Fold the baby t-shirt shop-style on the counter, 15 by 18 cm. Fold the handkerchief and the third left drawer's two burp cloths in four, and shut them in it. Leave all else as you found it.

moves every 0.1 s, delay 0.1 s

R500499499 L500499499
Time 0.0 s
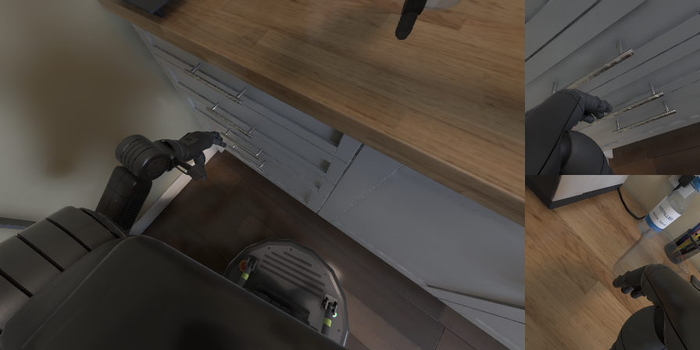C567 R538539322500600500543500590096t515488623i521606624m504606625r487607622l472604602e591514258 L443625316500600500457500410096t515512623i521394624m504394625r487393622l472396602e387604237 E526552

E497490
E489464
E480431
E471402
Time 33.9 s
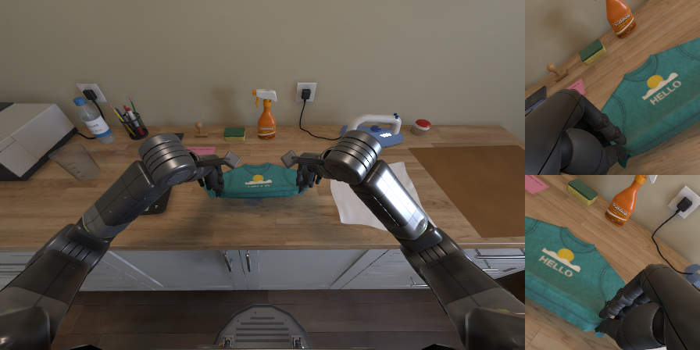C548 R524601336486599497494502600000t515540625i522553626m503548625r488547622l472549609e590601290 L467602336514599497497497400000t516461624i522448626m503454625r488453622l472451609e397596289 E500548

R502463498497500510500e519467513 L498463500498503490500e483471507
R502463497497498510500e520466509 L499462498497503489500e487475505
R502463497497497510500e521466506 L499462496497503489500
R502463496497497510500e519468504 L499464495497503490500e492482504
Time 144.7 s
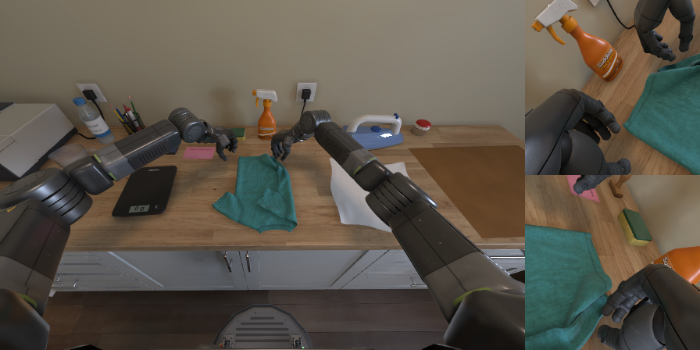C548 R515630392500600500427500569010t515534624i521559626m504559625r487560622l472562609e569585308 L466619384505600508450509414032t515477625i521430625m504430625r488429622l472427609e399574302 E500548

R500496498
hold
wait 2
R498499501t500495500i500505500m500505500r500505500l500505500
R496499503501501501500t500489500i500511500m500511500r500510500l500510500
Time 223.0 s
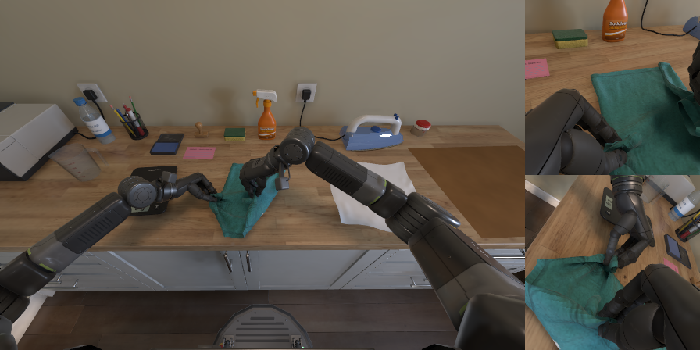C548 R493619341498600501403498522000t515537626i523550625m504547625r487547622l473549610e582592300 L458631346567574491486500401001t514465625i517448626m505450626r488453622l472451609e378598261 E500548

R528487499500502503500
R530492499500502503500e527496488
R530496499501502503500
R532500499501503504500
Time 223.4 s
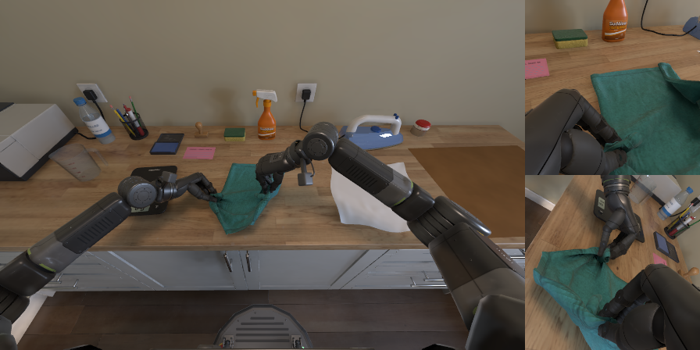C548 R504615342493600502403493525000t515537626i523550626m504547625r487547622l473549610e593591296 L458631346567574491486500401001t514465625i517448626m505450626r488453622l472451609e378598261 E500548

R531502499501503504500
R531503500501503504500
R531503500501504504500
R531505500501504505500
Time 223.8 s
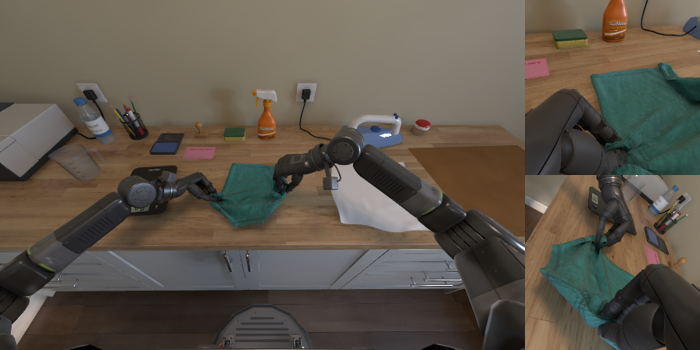C548 R516617342488599504405487530000t515537626i523550626m504547625r487547622l473549610e603591287 L458631346567574491486500401001t514465625i517448626m505450626r488453622l472451609e378598261 E500548

R530507500502503505500
R529510500502503505500
R528513500502504505500
R525515500502504505500
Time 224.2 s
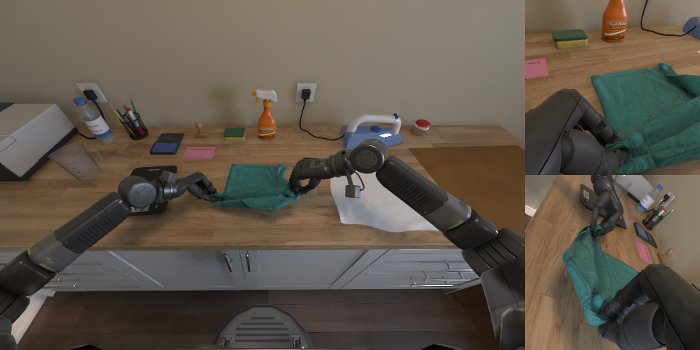C548 R527620342481598507408480534000t515537626i523550626m504548626r487547622l473549610e611592277 L458631346567574491486500401001t515465625i517448626m505450626r488453622l472451609e378598261 E500548

R522515500502503504500
R517511501501502503500
R512508501501501502500
R507504500
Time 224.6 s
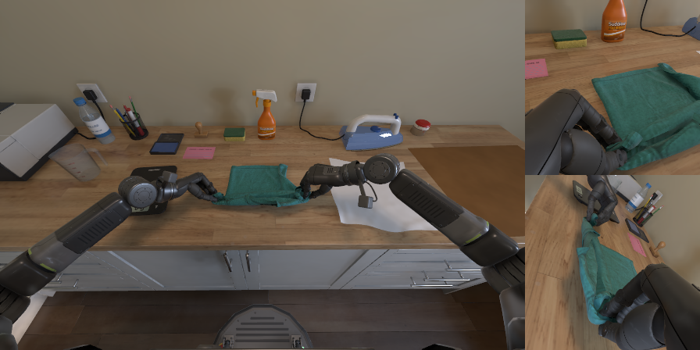C548 R533626343476597510411474536000t515538625i523551626m504548626r487547622l473549610e614593271 L458631346567574491486500401001t515465625i517449626m505450626r488453622l472451609e378598261 E500548

hold
hold
R501499500
hold
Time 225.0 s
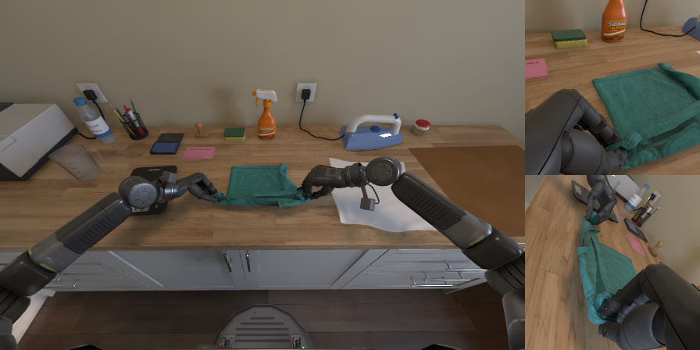C548 R534626343476596510411474536000t515538625i523551626m504548626r487547622l473549610e614593270 L458631346567574491486500401001t515465625i517449626m505450626r488453622l472451609e378598261 E500548

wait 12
R501494502 L498494502
R501488505 L499488504
R501481509 L499481506
R501476512 L500476508
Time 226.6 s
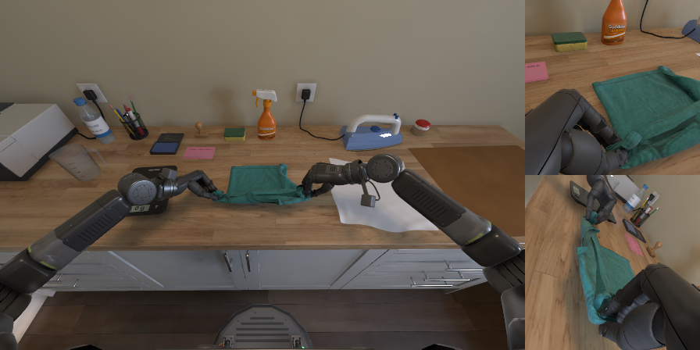C548 R534623345476596510411474536000t515538625i523551626m504548626r487547622l473549610e614592272 L458627348567574491486500401001t515465625i517449626m505450626r488453622l472451609e378597263 E500548

R500472515 L500471512
R500469517 L501469514
R501468519500500500500 L501468516
R501468520500501500500 L501468516
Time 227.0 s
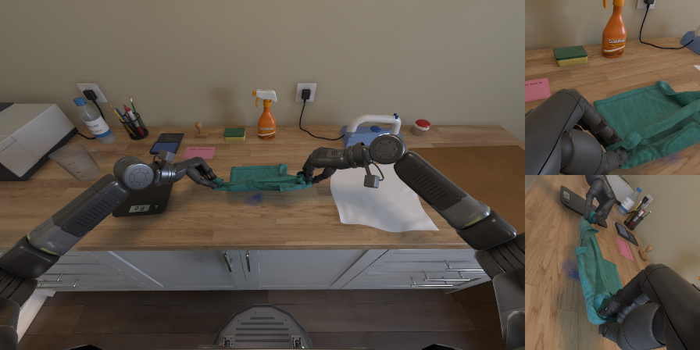C548 R534612351475596510411474536000t515538625i523551626m504548626r487547622l473549610e611589279 L459616353567574491486500401001t515465625i517449626m505450626r488453622l472451609e380595269 E500548

R500469520500503501500 L500469518503500500500
R501470521501504502500 L500470519505500500500
R501471521501504502500e494488515 L500471519506500500500
R501471522501505502500 L501472520506500500500
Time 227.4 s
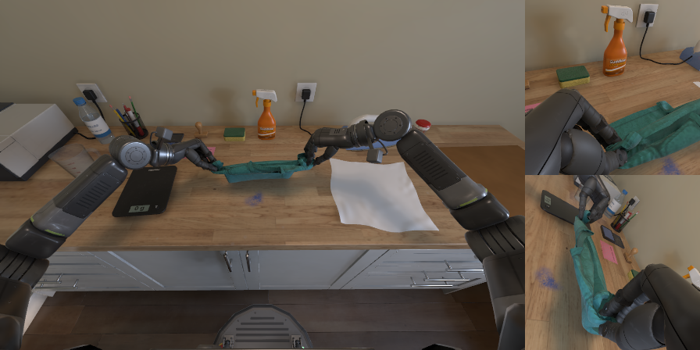C548 R534600360473596512413471540000t515538625i523551626m504548626r487547622l473549610e608585285 L460605360567574494486505401001t515465625i517449626m505450626r488453622l472451609e382593276 E500548

R501472523502505502500 L501473522506500500500
R501473524502505502500 L500474523506500500500
R501475522501504501500 L500476522506500500500
R500477520501504501500 L500479520505500500500
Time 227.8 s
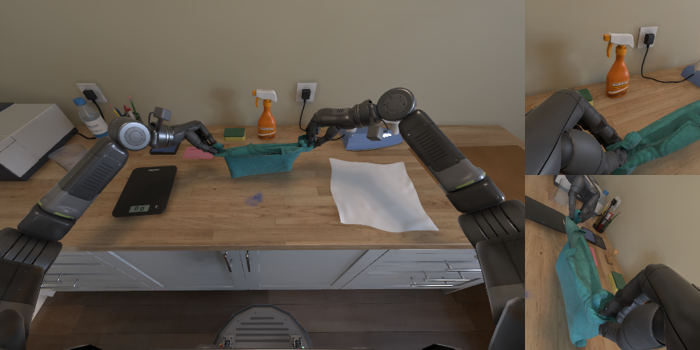C548 R535592368471595515416468545000t515538625i523551626m504548626r487547622l473549610e606582290 L461596368567574499486512402001t515465625i517448626m505450626r488453622l472451609e385591281 E500548

R501482516501503501500 L500484516504500500500
R501487512501503501500 L499488511503500500500
R500492506 L499493506502500500500
hold
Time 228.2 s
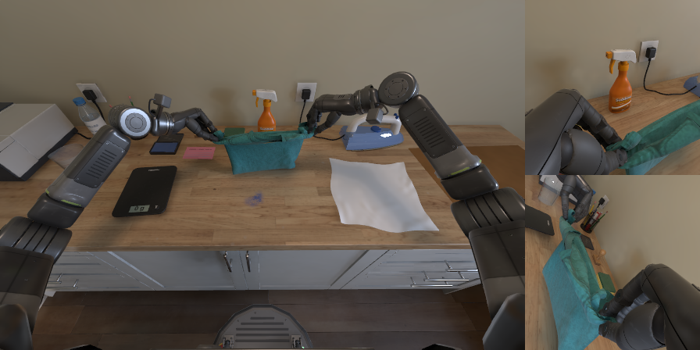C548 R535586375470594517419466548000t515538625i523551626m504548626r487547622l473549610e602579294 L461591375568574503486517402001t515465625i517448626m505450626r488453622l472451609e388589286 E500548

L499498499
hold
hold
R500498499
hold
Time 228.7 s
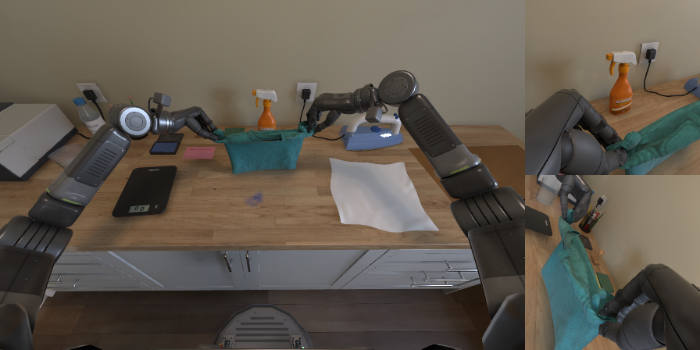C548 R535585375471594517419466548000t515538625i523551626m504548626r487547622l473549610e602579294 L461591375568574503486517402001t515465625i517448626m505450626r488453622l472451609e388589286 E500548

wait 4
R502494495 L501495496
R504490491500500499500 L503491492
R507486486500501498500 L506485487499500500500
R508483481499502498500 L508483482
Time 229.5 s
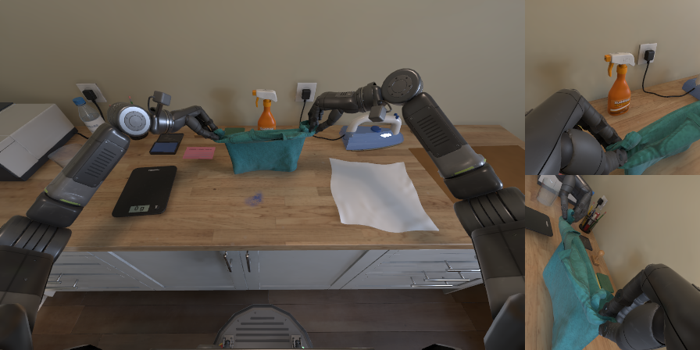C548 R536583372472594517419467548000t515538625i523551626m504548626r487547622l473549610e605578293 L463588372568573502486516402001t515465625i517448626m505450626r488453622l472451609e388588286 E500548

R507483474499502498500 L508483476498500500500
R506485470499502498500 L506486470497500501500
R503490466499501497500 L502490467497501501500
R501493465498500497500 L500493465497501501500
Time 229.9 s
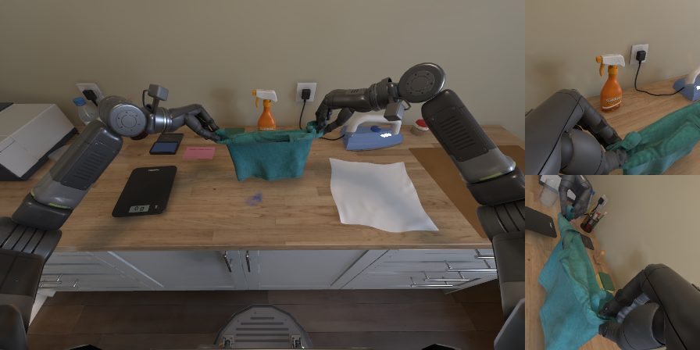C548 R538578363474595517419469550000t515538625i523551626m504548626r487547622l473549610e609576289 L465583364567574501486514402001t515465625i517448626m505450626r488453622l472451609e385587285 E500548

R499496464498500497500 L499496465496502500500
R499497465e516494483 L499497465496502500500e484492484
R500498465499500498500 L499499465496502501500e484492483
R500499464499500498500 L499499464496503501500
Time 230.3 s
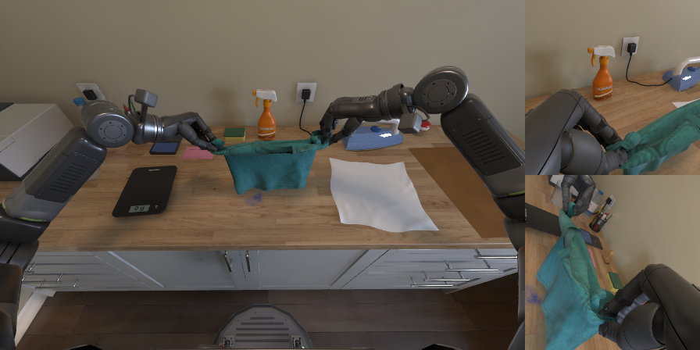C548 R539577348477596515419473551000t515538625i523551626m504548626r487547622l473549610e617574281 L465582349567574495484509402001t515465625i517448626m505450626r488453622l472451609e378584277 E500548

R500501466 L499501467495503501500
R500503470499500499500 L499503471495503501500
R500503477 L499504477495502501500
R500503483 L499504483496502501500
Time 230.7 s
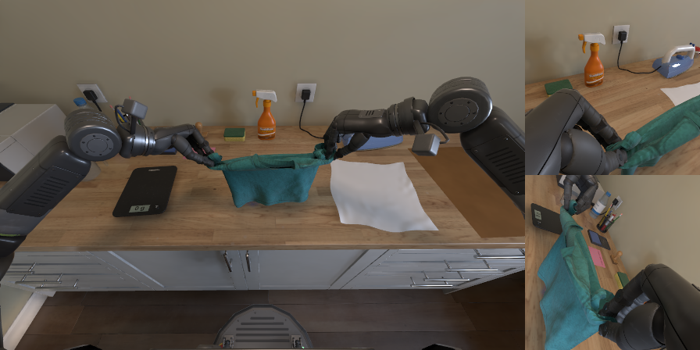C548 R538578337478597515418474551000t515538625i523551626m504548626r487547622l473549610e622573274 L465583337566574488480502402001t515465625i517448626m505450626r488453622l472451609e374583272 E500548

R500502490 L499502491
R500500496
hold
hold
